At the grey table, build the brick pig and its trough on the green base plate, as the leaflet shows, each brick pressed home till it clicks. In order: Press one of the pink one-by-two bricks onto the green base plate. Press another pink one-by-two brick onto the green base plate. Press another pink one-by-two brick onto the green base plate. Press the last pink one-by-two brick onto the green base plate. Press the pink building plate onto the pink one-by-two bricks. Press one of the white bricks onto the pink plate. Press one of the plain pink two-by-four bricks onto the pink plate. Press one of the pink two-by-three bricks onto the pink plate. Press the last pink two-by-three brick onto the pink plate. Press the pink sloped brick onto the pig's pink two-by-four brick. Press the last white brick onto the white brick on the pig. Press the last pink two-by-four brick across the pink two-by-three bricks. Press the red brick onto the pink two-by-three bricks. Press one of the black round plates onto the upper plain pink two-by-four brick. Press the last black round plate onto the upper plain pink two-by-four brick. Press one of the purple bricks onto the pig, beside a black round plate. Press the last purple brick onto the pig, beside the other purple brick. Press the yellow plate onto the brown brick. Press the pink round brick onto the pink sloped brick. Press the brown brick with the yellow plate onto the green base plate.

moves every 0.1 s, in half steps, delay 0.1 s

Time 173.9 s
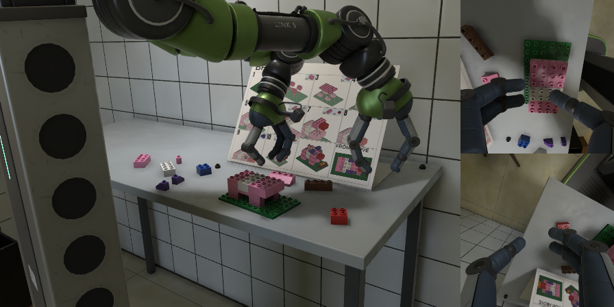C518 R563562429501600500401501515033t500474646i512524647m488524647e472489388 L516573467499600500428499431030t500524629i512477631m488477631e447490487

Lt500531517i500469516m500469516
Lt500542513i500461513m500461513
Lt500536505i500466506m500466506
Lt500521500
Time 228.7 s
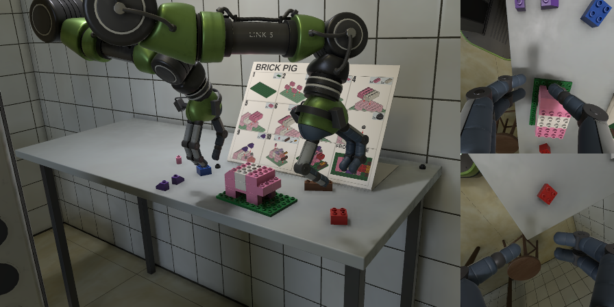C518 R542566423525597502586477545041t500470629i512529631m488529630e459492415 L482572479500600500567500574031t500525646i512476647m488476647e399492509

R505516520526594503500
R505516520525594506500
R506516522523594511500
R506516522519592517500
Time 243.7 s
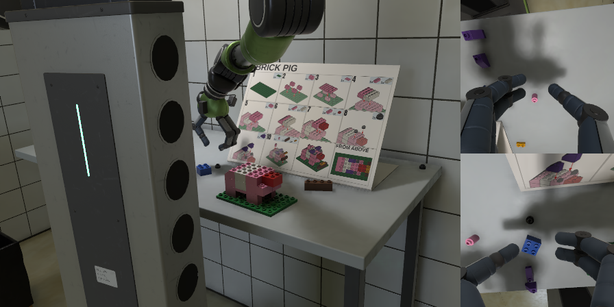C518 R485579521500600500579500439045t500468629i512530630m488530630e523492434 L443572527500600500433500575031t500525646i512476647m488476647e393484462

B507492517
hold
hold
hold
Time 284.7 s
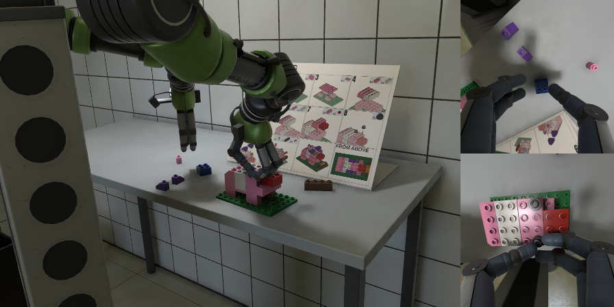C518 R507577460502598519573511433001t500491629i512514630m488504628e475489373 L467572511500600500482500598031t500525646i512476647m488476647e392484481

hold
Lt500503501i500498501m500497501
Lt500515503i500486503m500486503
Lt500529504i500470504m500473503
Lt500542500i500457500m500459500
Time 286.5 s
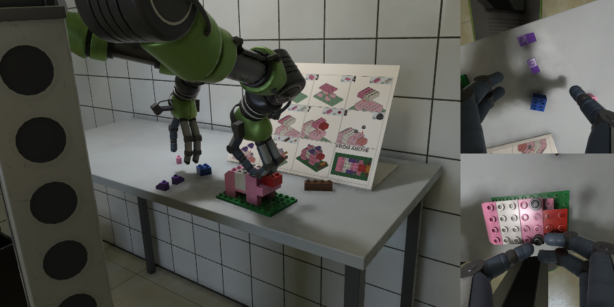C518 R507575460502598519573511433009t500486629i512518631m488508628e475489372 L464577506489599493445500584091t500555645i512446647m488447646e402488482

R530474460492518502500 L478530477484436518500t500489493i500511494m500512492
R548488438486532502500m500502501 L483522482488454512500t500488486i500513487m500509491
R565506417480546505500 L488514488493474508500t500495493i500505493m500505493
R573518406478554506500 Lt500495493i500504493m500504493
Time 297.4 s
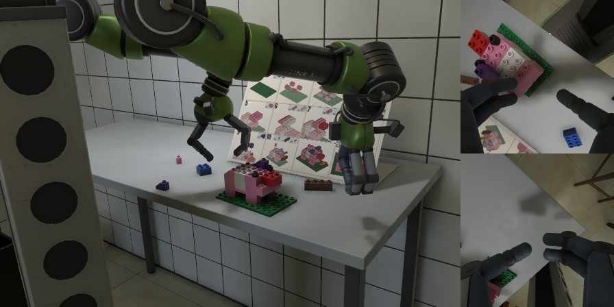C518 R552576433500600500511500401014t500484629i512515630m488515630e477492389 L491573480516596478404520521050t500534632i512467632m488467632e417492486

L444514517527592505500
L446514517525592510500
L446514517522592514500
L446514517519590517500
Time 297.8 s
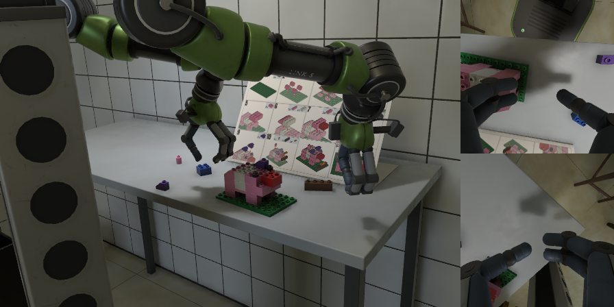C518 R552576433500600500511500401014t500484629i512515630m488515630e477492389 L481576483503599487427511568050t500534632i512467632m488467632e412491489

L443516516516592515500
L441516516512592507500
L438516518509594500500
L436516519506594495500
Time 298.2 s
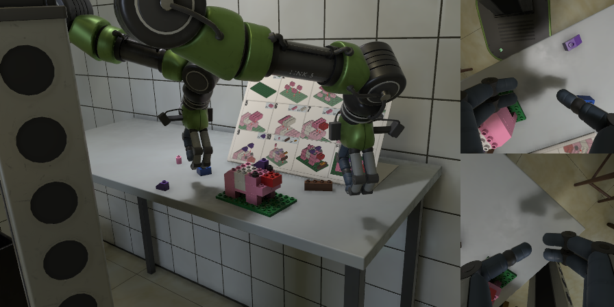C518 R552576433500600500511500401014t500484629i512515630m488515630e477492389 L472578486492600497470500595050t500534632i512467632m488467632e408490493

L432518521505594491500
L431518522502594490500
L430518524500590491500
L433516523498582492500
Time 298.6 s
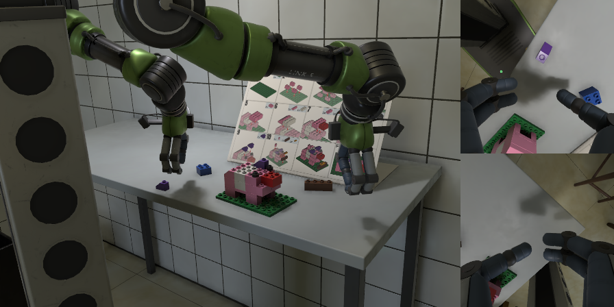C518 R552576433500600500511500401014t500484629i512515630m488515630e477492389 L462581489496600503521498598050t500534632i512467632m488467632e396484505

L445514519498564492500
L458510513499544494500
L475506507498526496500
hold
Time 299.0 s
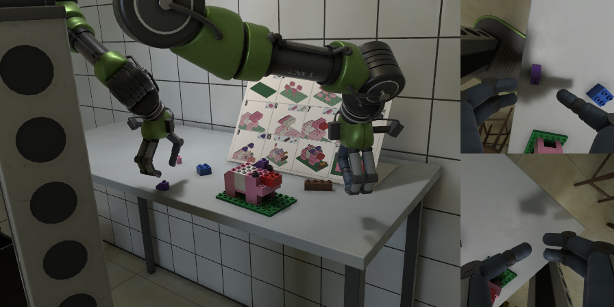C518 R551576433500600500511500401014t500484629i512515630m488515630e477492389 L453583492501600503554496584050t500534632i512467632m488467632e392477521

hold
R499500498
hold
hold
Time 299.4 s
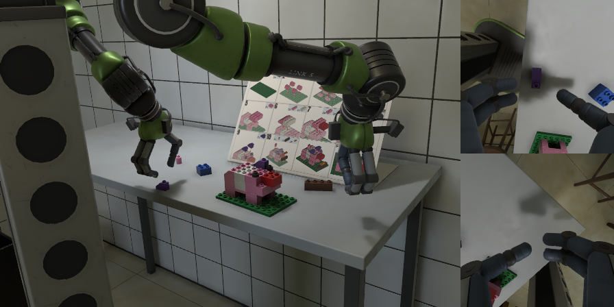C518 R552576433500600500511500401014t500484629i512515630m488515630e477492389 L452584492502600503556497582050t500534632i512467632m488467632e393476524

hold
L500508500t500496498i500504498m500504498
L499516498i500505498m500505498
L501530497t500496498
L501540497t500496499i500505499m500505499
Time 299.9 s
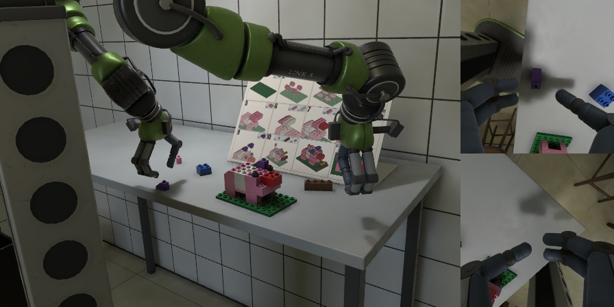C518 R552576433500600500511500401014t500484629i512515630m488515630e477492389 L452585492502600503556497583045t500532630i512470631m488469631e393477523

L501542497t500495500i500505500m500505500
L501540497t500495500i500505500m500505500
L499532498t500495500i500505500m500505500
L499524498t500495500i500505500m500505500
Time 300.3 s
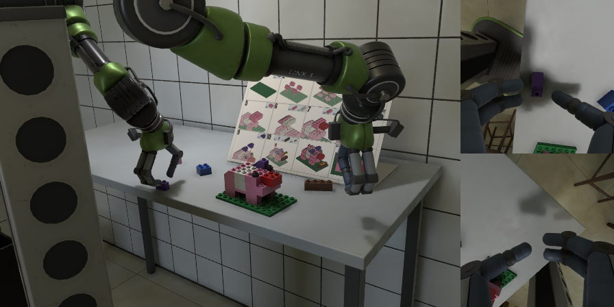C518 R552576433500600500511500401014t500484629i512515630m488515630e477492389 L452591492502600503556497583034t500526630i512475630m488475631e395479521

L499516498t500495500i500505500m500505500
Lt500495500i500505500m500505500
Lt500495500i500505500m500505500
Lt500495500i500505500m500505500
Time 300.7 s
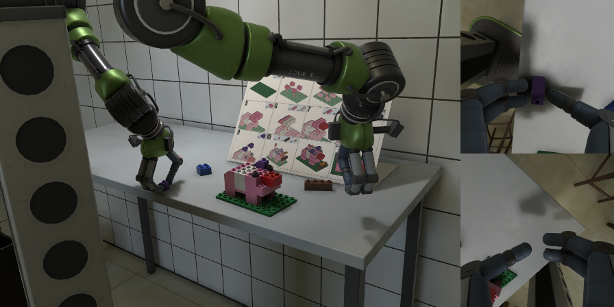C518 R552576433500600500511500401014t500484629i512515630m488515630e477492389 L452594492502600503556497583023t500521630i512481630m488481630e397480520

Lt500495500i500505500m500505500
Lt500495500i500505500m500505500
Lt500499500i500505500m500505500
Lt500496498i500502499m500502499
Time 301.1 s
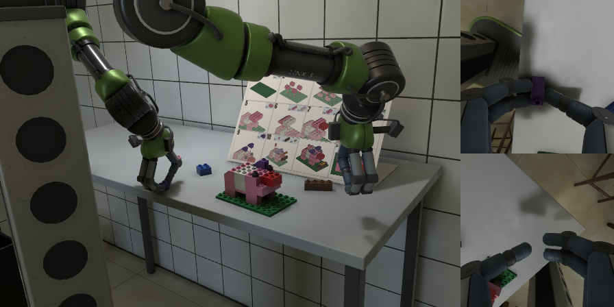C518 R552576433500600500511500401014t500484629i512515630m488515630e477492389 L452594492502600503556497583012t500515630i512486631m488486631e397480520

Lt500492495i500505497m500505497
Lt500488492i500507495m500507495
Lt500490493
Lt500490494i500508496m500508496
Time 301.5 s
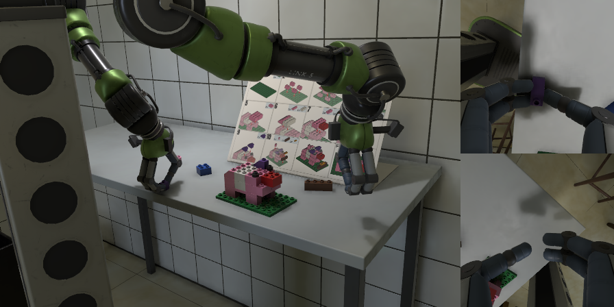C518 R552576433500600500511500401014t500484629i512515630m488515630e477492389 L452594492502600503556497583010t500514628i512486630m488486630e397480520

hold
hold
L500488500
L500476500
L502456499
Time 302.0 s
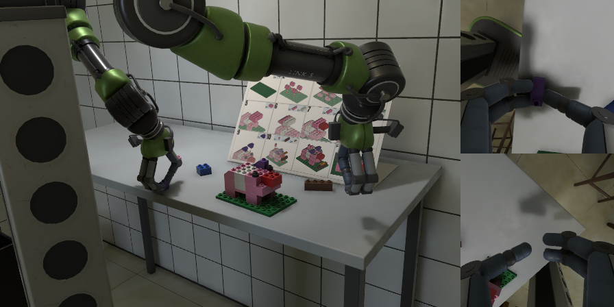C518 R552576433500600500511500401014t500484629i512515630m488515630e477492389 L452594492502600503556497583010t500513628i512486630m488486630e397480520

L505440496500502500500
L520414486498504501500
L538398478498506501500
L570398461496508502500
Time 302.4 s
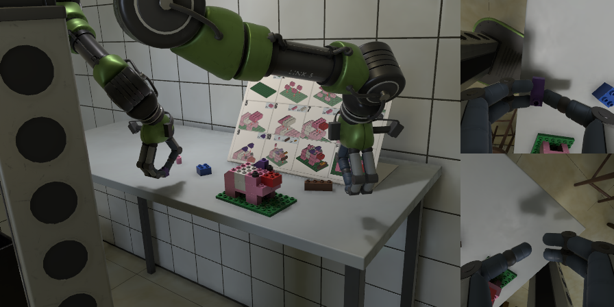C518 R552576433500600500511500401014t500484629i512515630m488515630e477492389 L454584491501600502557498582010t500513628i512486630m488486630e393477522

L597414448497510504500
L620440435495512504500
L632464429495512504500
L638484426496512502500
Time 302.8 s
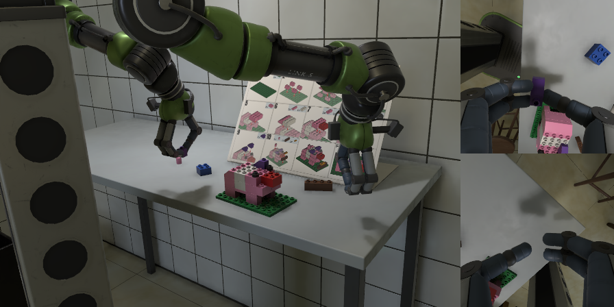C518 R551576433500600500511500401014t500484629i512515630m488515630e477492389 L469571483500600500562500579010t500513628i512486630m488486630e391480513

L636496427496510502500t500491496i500509496m500509496
L622504436496510502500
L604506444
L579510456498506501500
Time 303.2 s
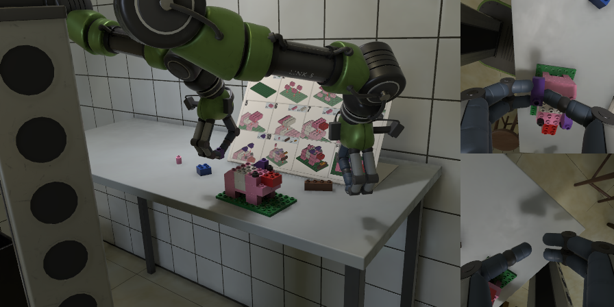C518 R552576433500600500511500401014t500484629i512515630m488515630e477492389 L490570472498600498566503575010t500514629i512487630m488487630e405488500

L559512466498504501500
L541516474
L532518478
L523518483
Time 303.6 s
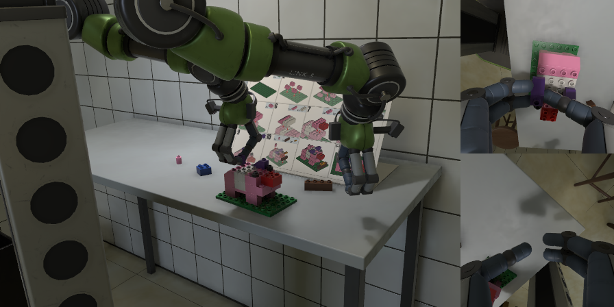C518 R552576433500600500511500401014t500484629i512515630m488515630e477492389 L500572467497600497568504573010t500514629i512487630m488487630e416491494

L517518483
L510512489
hold
hold
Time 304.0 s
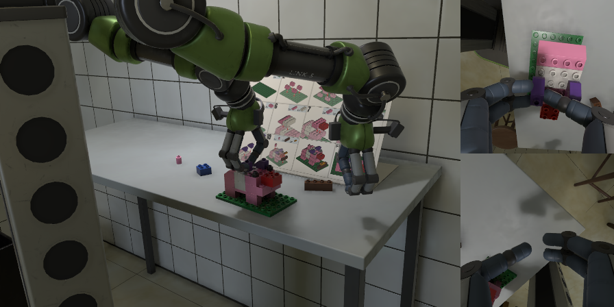C518 R552576433500600500511500401014t500484629i512515630m488515630e477492389 L503575464497600497568504573010t500514629i512487630m488487630e421492492

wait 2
L500500500501500497500
L504502500500502496500
L504504500
L502504499
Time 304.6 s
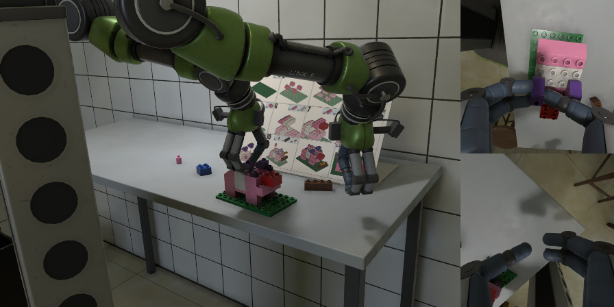C518 R552576433500600500511500401014t500484629i512515630m488515630e477492389 L504575464498600497568503573010t500514629i512487630m488487630e421492492

L500504500
L498504501
L498506501
L497508499
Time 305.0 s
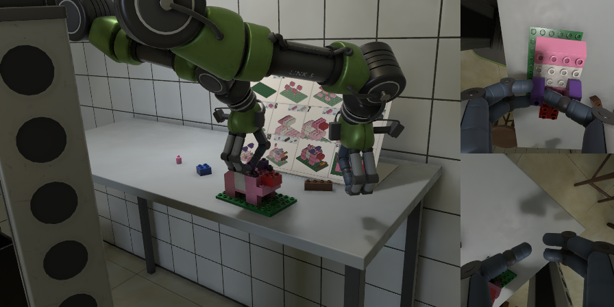C518 R552576433500600500511500401014t500484629i512515630m488515630e477492389 L504576464499600497569503573010t500514629i512487630m488487630e421492492

L497510499
L497514499
L498514501
L498514501
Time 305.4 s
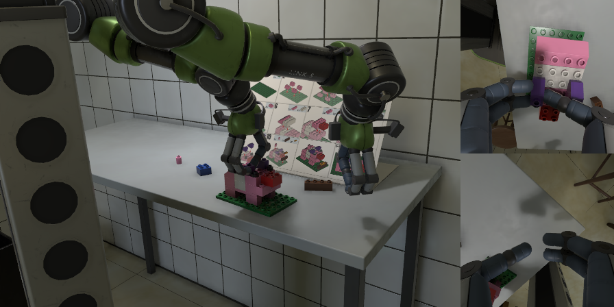C518 R552576433500600500511500401014t500484629i512515630m488515630e477492389 L504577464499600497569503573010t500514629i512487630m488487630e421492492

hold
L497512499t500492498i500509495m500509495
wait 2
L497508499
L497504499
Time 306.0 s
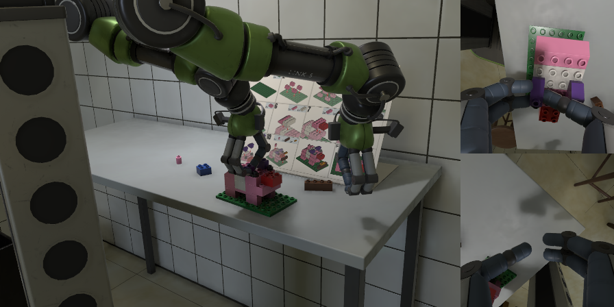C518 R551576433500600500511500401014t500484629i512515630m488515630e477492389 L504577464500600497569502573009t500513628i512486630m488486630e421492492

L497502499
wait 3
L498502501t500496499i500505498m500505498
L498498501t500500499i500501500m500501500
L498492501t500502500i500499500m500499500
L497484499t500503500i500498500m500498500
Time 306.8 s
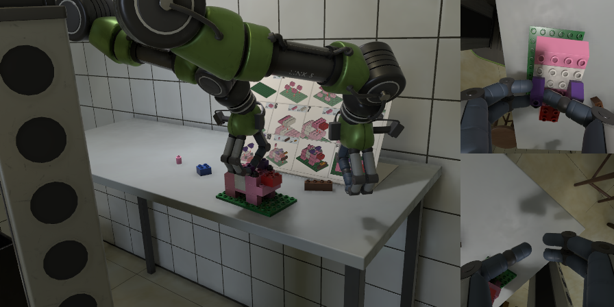C518 R552576433500600500511500401014t500484629i512515630m488515630e477492389 L504577464499600497569503573011t500514628i512486631m488485631e421492492

L497472499t500503500i500497499m500497499
L497464499
L497464499
L498470501t500501500i500499500m500499500
